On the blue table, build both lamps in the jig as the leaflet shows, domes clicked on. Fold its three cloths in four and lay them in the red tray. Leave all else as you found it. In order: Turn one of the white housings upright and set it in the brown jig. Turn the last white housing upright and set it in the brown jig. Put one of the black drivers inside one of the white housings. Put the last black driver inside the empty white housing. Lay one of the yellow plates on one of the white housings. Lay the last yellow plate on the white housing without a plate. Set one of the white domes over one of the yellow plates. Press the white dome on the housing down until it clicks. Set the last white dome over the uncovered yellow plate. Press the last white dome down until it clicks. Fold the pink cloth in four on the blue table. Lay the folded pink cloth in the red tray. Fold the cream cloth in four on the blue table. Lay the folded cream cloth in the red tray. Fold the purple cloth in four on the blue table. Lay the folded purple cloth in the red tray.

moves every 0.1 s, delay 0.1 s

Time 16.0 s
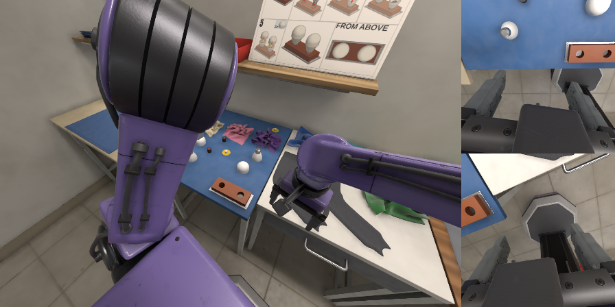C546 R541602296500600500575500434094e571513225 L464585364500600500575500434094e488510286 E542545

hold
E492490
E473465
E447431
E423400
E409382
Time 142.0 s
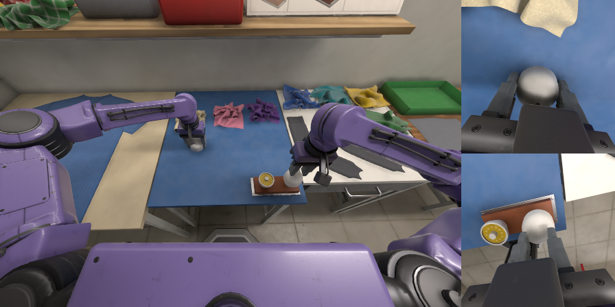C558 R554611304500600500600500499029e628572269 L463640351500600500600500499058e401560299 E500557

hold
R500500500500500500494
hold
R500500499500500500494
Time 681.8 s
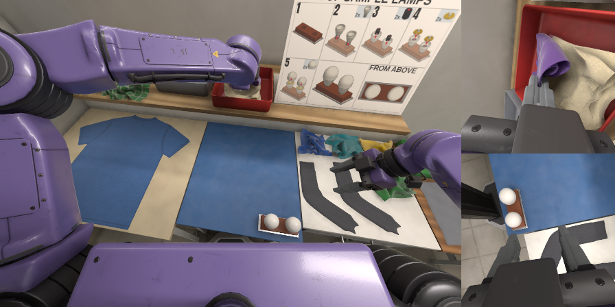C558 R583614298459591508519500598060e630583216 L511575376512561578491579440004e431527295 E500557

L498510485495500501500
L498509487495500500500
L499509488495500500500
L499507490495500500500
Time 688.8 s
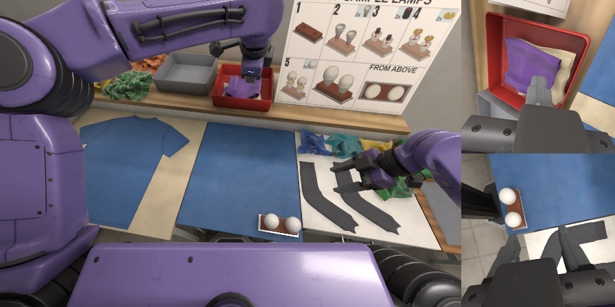C558 R583614298459591508519500598060e630583216 L518572364506588546487547412000e442527296 E500557

L511517500
L505515500
L502515500
L500516500
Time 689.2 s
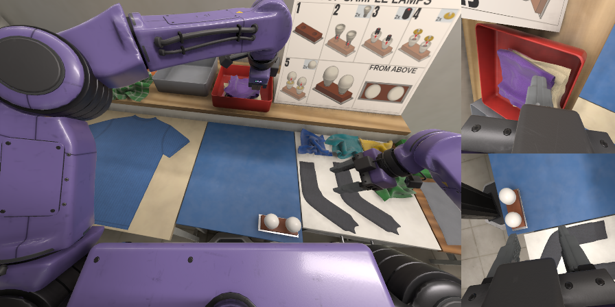C558 R583614298459591508519500598060e630583216 L521578365506588546487547413000e445529297 E500557

L500517499
L500517500
L500515500
L500513500
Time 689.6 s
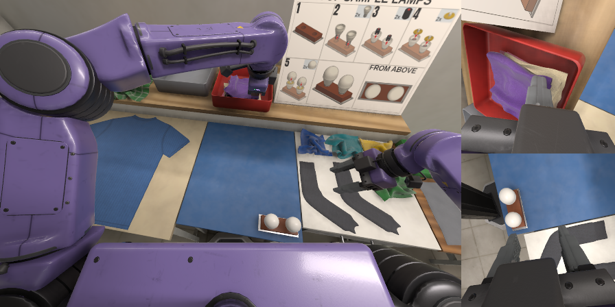C558 R583614298459591508519500598060e630583216 L521583364507588546487547413000e445530298 E500557

L499509499
L499507500
hold
L500501500
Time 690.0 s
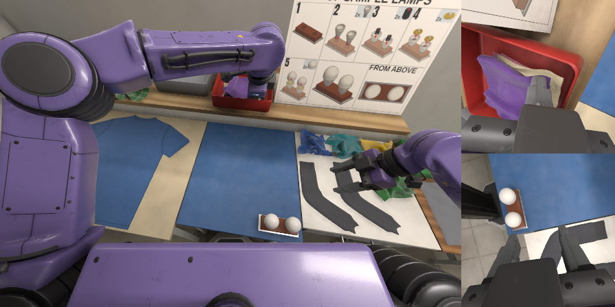C558 R583614298459591508519500598060e630583216 L521586364507588546487547413000e444531298 E500557

L500494500e498502501
L500488500
L499479500
L500473500
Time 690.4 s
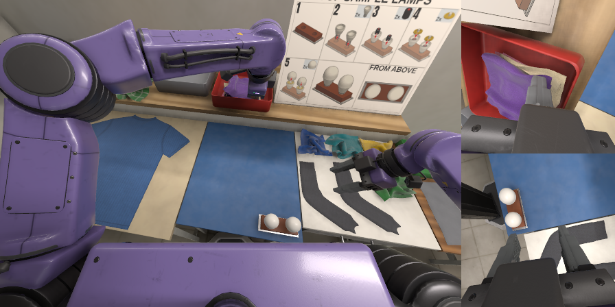C558 R583614298459591508519500598060e630583216 L521583364507588546487547413000e444531298 E500557

L500468500
L500468499
L500476499
hold
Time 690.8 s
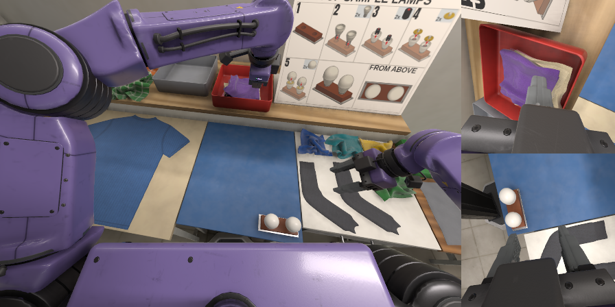C558 R583614298459591508519500598060e630583216 L521572364507588546487547413000e445527296 E500557

hold
hold
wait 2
L494497499500500500530
L488494497
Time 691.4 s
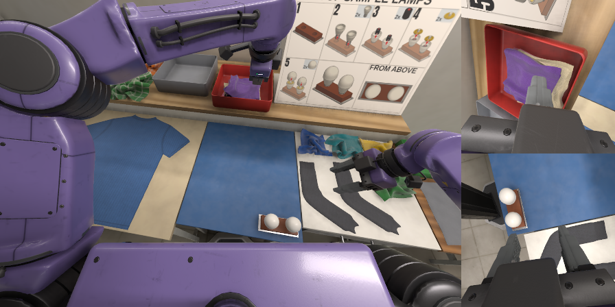C558 R583614298459591508519500598060e630583216 L521572364507588546487547413000e446527295 E500557

L478488495501500499500e476494497
L470485492501500499530
L461484489
L455485487
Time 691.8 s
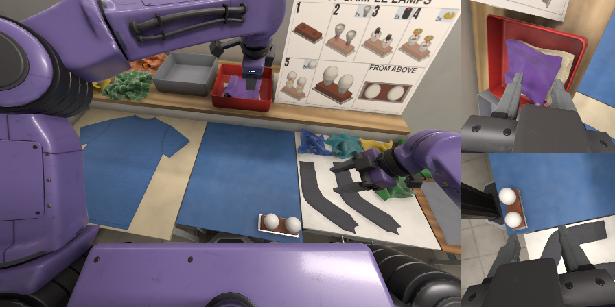C558 R583614298459591508519500598060e630583216 L515568363507588547488548413059e438525294 E500557

L452490484498500501500e454493486
L451494482497500501500e454497486
L450499481496500501500e454501485
L450501480495500501510e455503483
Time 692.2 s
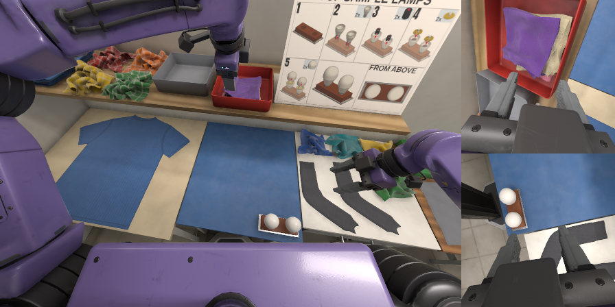C558 R583614298459591508519500598060e630583216 L499564358507588547487547413060e423522290 E500557

L451505477494500501500e458505482
L453507473492500502500e461506482
L455511470490500502500
L457513468489500502500
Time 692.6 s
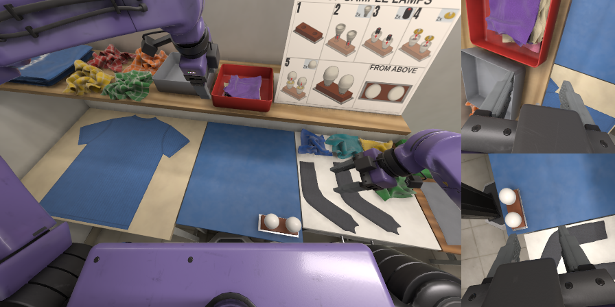C558 R583614298459591508519500598060e631582216 L480566348506591540487540410070e404524281 E500557

L459517468489500502500
L461520468489500502500
L464526470489500502500
L468532471489500502500e475518488
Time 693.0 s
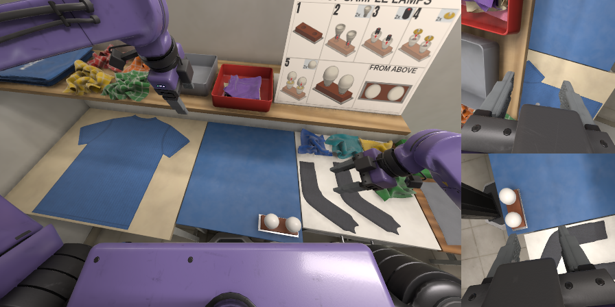C558 R583614298459591508519500598060e630583216 L466572337505596529486529405070e393528274 E500557

L473534474489500502500e478519491
L477532478491499502500e482518493
L483525483493499502500
L488519488495500501500
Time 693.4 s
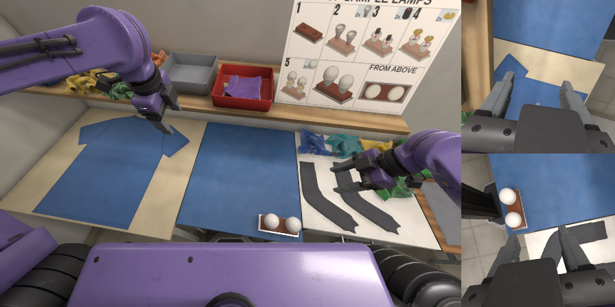C558 R583614298459591508519500598060e631583216 L457581329503598518486519403070e387534272 E500557

L493511493
hold
L499501499
hold
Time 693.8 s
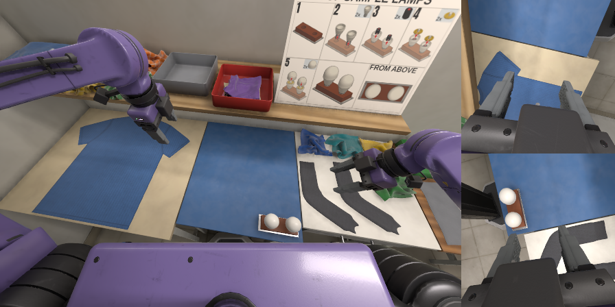C558 R583614298459591508519500598060e631583216 L454587326503599514485514402070e384536270 E500557

hold
hold
hold
hold
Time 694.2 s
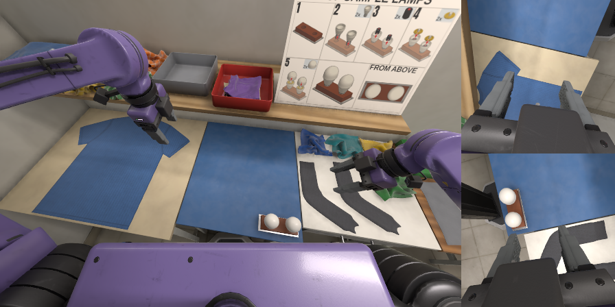C558 R583614298459591508519500598060e630583216 L454586326503599514485514402070e384536270 E500557

hold
hold
hold
hold
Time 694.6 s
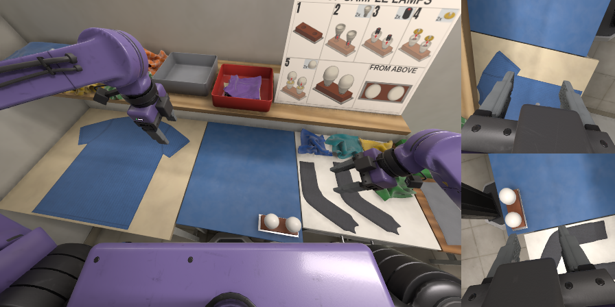C558 R583614298459591508519500598060e631583216 L454586326503599514485514402070e384536270 E500557

done
